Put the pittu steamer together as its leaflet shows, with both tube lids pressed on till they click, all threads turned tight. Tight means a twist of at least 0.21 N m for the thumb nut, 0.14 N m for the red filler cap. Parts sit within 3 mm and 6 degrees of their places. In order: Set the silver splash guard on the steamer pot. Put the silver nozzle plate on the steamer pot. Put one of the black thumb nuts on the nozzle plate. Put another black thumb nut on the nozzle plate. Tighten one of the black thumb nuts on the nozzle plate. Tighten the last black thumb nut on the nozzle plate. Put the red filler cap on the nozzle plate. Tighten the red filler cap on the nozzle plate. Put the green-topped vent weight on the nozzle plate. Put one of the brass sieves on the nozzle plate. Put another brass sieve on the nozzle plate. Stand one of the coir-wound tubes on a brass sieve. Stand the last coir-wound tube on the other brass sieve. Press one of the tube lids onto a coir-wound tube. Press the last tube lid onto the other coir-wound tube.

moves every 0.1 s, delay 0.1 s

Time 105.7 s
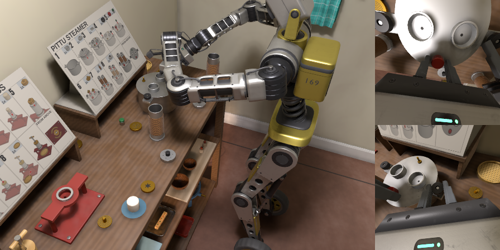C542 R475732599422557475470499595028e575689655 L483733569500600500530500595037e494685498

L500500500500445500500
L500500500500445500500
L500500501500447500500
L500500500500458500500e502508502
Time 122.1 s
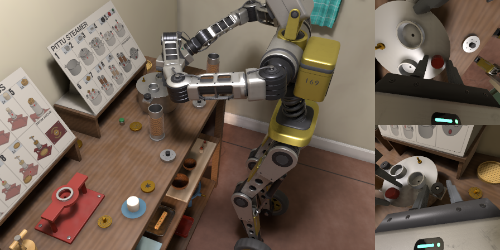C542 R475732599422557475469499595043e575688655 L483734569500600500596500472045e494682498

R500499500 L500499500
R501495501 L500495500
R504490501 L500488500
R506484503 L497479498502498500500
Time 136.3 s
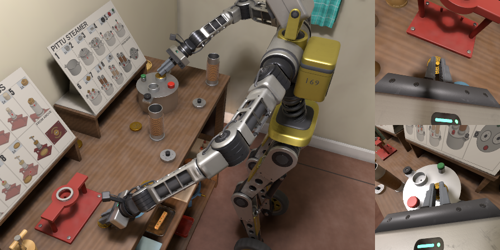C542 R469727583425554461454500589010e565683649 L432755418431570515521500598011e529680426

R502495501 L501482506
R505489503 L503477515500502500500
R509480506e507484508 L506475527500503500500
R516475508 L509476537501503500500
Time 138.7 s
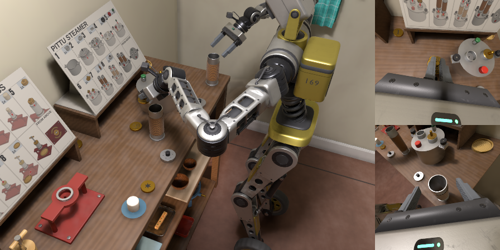C542 R533718615430562463453500588088e638672662 L458712527443571543560500580011e516680437

L510504552501504500500
L508509549500504500500
L506514541500504500500
L504516530
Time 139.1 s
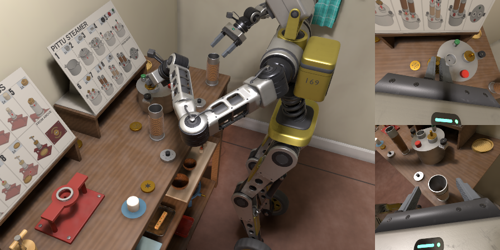C542 R533718615430562463453500588088e638672662 L462714549447571547565500576011e504687454

L502515519
L501510511500501500500
L500505505
L500502501
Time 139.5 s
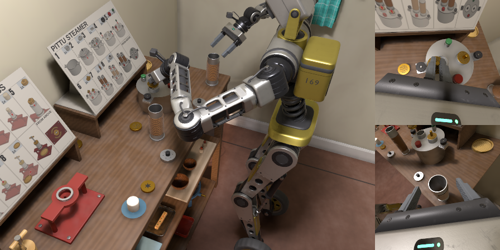C542 R533718615430562463453500588088e638672662 L463719559448571548567500574011e501691462

hold
hold
hold
R498504498 L500500505e497497504
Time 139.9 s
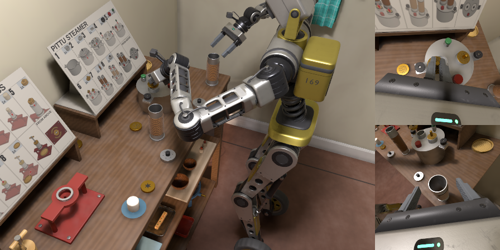C542 R533718615430562463453500588088e638672662 L463720559448571548567499574011e501692462

R495510497 L499501510
R492520496 L499505514500500501500
R490528495 L499508515
R490532494 L500510510
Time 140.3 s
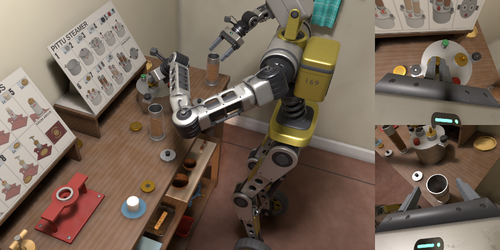C542 R531724614430562463453500588088e634673663 L463721564448570548567500574011e500692465

R491530494 L500511504
R493523496e481504504 L500510500
R496515498e487502502 L500509500
R498507499
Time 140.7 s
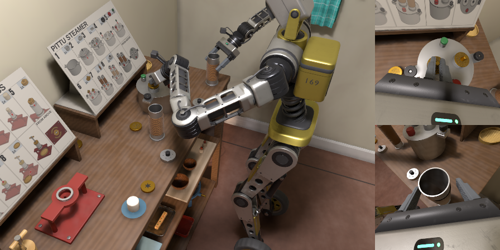C542 R527736612430562463453500588088e624675665 L463726566447570548567500574011e500694468

hold
hold
R500500500500500500460
R500500500500500500460
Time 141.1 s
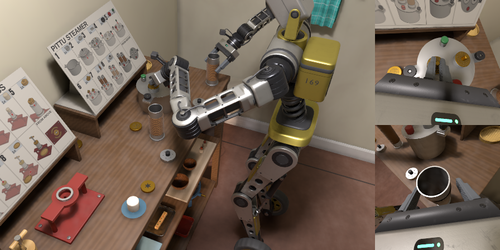C542 R527737612430561463453500588088e623675666 L463726566447570548567500574011e500695468

R500500500500500500460
R500499500500500500490
R500499500500500500490
R500500500500500500490
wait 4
R500494500 L500501500500500500519
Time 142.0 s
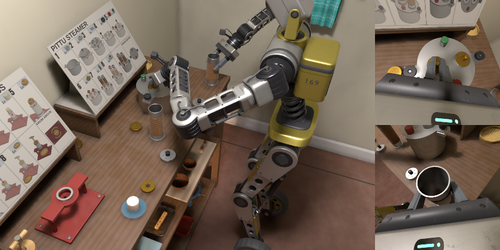C542 R527737612430561463453500588057e623675666 L463726566447570548567500574011e500695468

R499488500 L500500499
R495479499 L501495498
R490472498500501500500 L503489497
R479467498500502500500 L505481494
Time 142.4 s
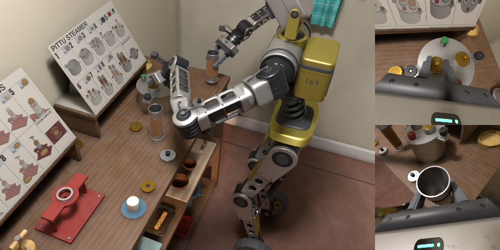C542 R526731612430562463454500589057e623674666 L463725565447570548567500574030e500694467

R468465497500503501500 L507476489500501500500
R460466497500503501500 L508476478501503501500
R457468497500504500500e458486500 L509479466502504502500
R455469497500504500500 L510484456502504502500
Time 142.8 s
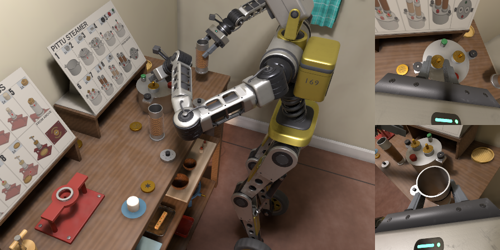C542 R511717610429562466457500590057e613671667 L466715558448569550569500572030e501690462

R454470497500504501500 L509489451502505502540
R454472497500504501500 L509494449503506502540
R453472497500504501500 L509497449503506502540
R453473496500504500500e459485486 L508500451502506502523
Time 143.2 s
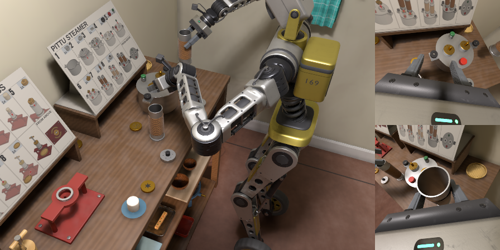C542 R492705609427562470463500593057e595665665 L470711537450565557575500567070e514683439

R453475496500504500500e460484483 L506503454502505502500
R455477495500504501500 L504508463502503502500
R458480494500503501500 L501513474501502501500
R465486492500502501500 L499514487501502500500
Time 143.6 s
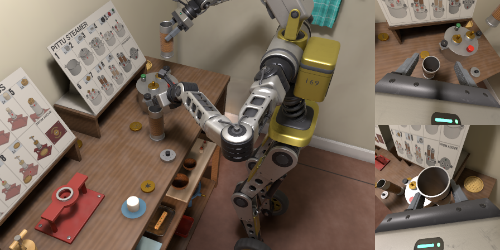C542 R472694606426562474468501595057e577659658 L473713519451562561578500562088e533672424

R473493491 L498512495
R484501491501501500500 L500507499
R494505493
R499504496500501500500
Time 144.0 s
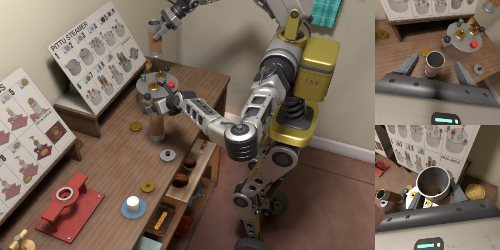C542 R462692602425562476469500595057e567658651 L472717517452561563579500561088e536670422

hold
hold
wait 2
R502500495 L498503501
R504501488 L496508502
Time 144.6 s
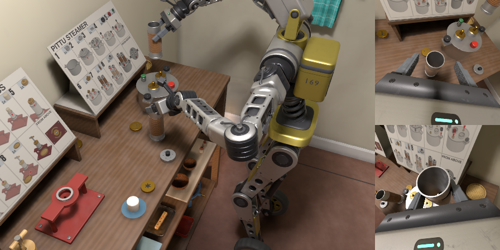C542 R462693602425562476470500595057e566658650 L473717517452562563579500561088e536670422

R507502478 L495515503
R510504470 L495521505
R511507466 L494526507
R510510467e491498492 L494529508
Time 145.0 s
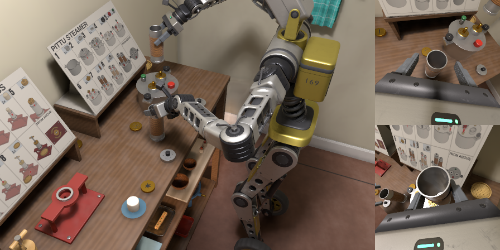C542 R465694593425562476470500595057e564657649 L471723519452562563579500561088e533673424

R508516477 L494527507
R505521487 L495523506
R502524495 L497516505
R500521499 L498509503500500500460
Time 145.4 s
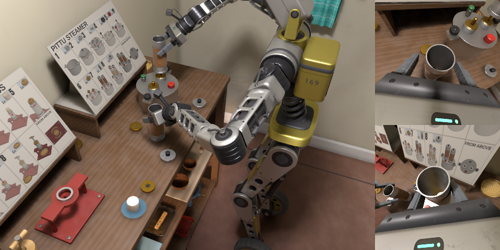C542 R468701583425562476470500595057e561659646 L468735522452562563579500561088e528679427

R500515500 L499505501500500500460
R500511500 L499502500500500500460
R500509500 L500500500499500500490
R500509500 L500500500499500500490
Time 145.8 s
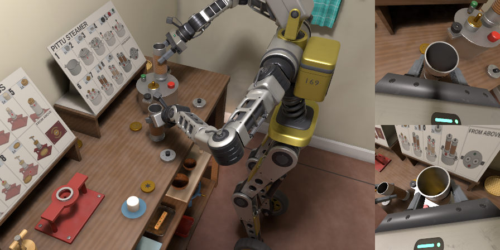C542 R468708583425562476470500595057e560664646 L467737523452561563579500561058e527681428

R500508500 L500500500500500500490
R501508500
hold
R501505500500500500500
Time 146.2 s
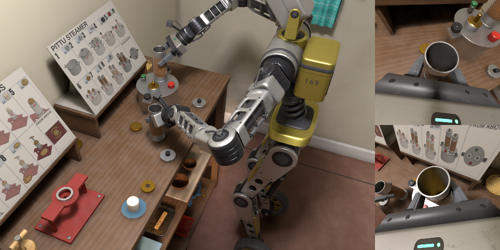C542 R468711583425561476470500595057e560666646 L467737523452562563579500561058e527681428

Re500500500
hold
hold
R500505500500500499515 L500494500
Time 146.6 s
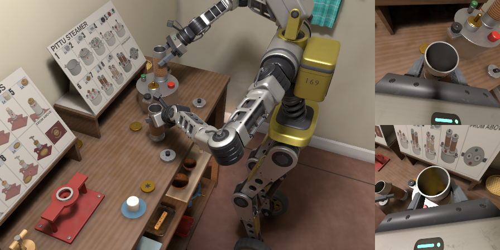C542 R468711583424561476470500595057e560666646 L468737523452562563579500561058e527681428

R501505501 L500487500
R504502502 L499475501
R510498503 L498466502
R518491506 L494455507
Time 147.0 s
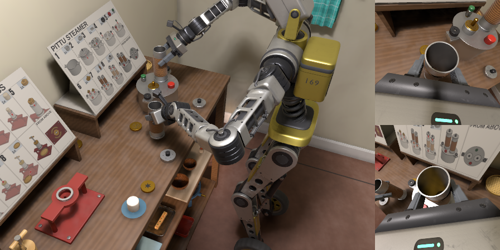C542 R468711583425561476469500595057e560665647 L467732523452562562579500561058e527679427

R525484508 L491449513
R528486507500498500500 L485450520500500501500e481500513
R530493503500496499500 L479454526e471502523
R534507498501493499500e521499514 L473459531
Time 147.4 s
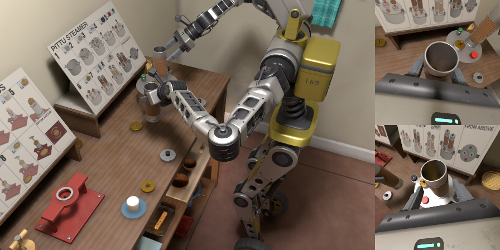C542 R478706586425561475469500595072e567663652 L463712528452562562579500561058e524677430

R537521494501490499500e521506514 L471464534
R538533490500487498500e518513511 L471469535
R537539487500485498478e514517508 L474474535
R536542484501483498500 L481482532
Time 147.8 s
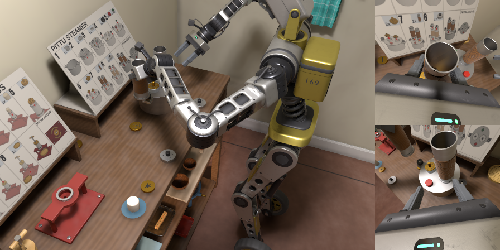C542 R493713583430562466456500590072e576665658 L452697542452562562579500561058e509679444

R534543484501483499500 L489490527
R532545485501484499500 L497500519
R528544485501486499500e500518499 L501505511
R521539488501489499500e497516497 L502505504
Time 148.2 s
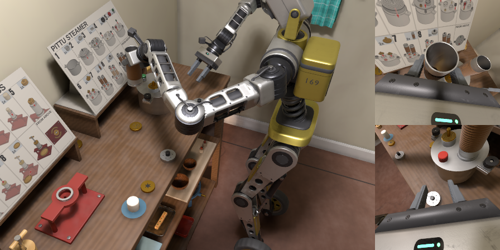C542 R508732577441564451436500577050e580674660 L446692553452562562579501561058e501679456

R514533490501492499500
R507524493500495499500 L501500500
R502515496
R500507498
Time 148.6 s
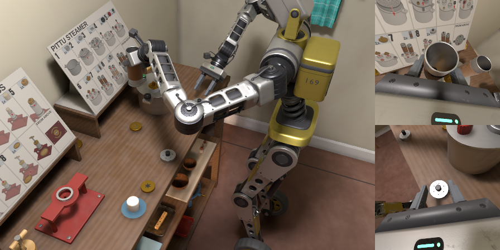C542 R514746573449565444426500568050e579681659 L447693555452562562579501561058e501679457

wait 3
R500500500
hold
hold
R498502498 L504500504
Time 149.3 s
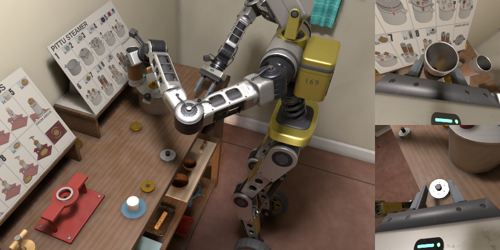C542 R514748572449565444426500568050e578683658 L447693555452562562579501561058e501679457

R497506496 L510500508
R496511495501499500500 L519502515501500500500
R496515496 L525503520
R497514496 L528505523
